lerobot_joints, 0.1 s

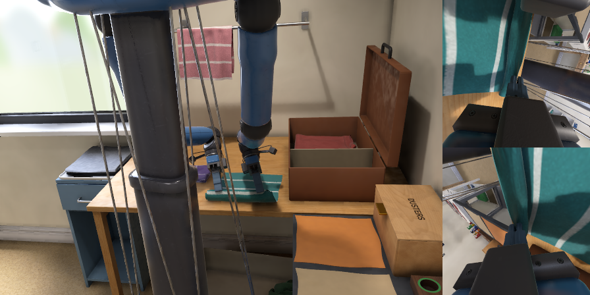R joints -26 13 57 -7 -113 -82, 315 -130 810, -57 -39 -72, 73 15 -66, 4. L joints -19 4 69 31 -103 -56, 284 26 811, -59 -32 -74, -73 -16 66, 2. Torso joints 798. Base. Camera -895 -507 1516, 85 37 -38, 37 -93 -8
{"right_j1.pos": -25.6, "right_j2.pos": 13.0, "right_j3.pos": 56.6, "right_j4.pos": -6.7, "right_j5.pos": -113.0, "right_j6.pos": -82.2, "right_grip.pos": 4, "left_j1.pos": -19.2, "left_j2.pos": 4.1, "left_j3.pos": 69.1, "left_j4.pos": 30.9, "left_j5.pos": -102.7, "left_j6.pos": -55.7, "left_grip.pos": 2, "t1.pos": 798.1, "forward.pos": 0.0, "left.pos": 0.0, "turn_left.pos": 0.0}

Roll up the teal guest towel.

{"right_j1.pos": -25.2, "right_j2.pos": 15.3, "right_j3.pos": 51.4, "right_j4.pos": -6.3, "right_j5.pos": -111.5, "right_j6.pos": -82.7, "right_grip.pos": 5, "left_j1.pos": -18.6, "left_j2.pos": 5.8, "left_j3.pos": 65.1, "left_j4.pos": 31.4, "left_j5.pos": -102.4, "left_j6.pos": -57.1, "left_grip.pos": 5, "t1.pos": 798.1, "forward.pos": 0.0, "left.pos": -0.1, "turn_left.pos": 0.0}
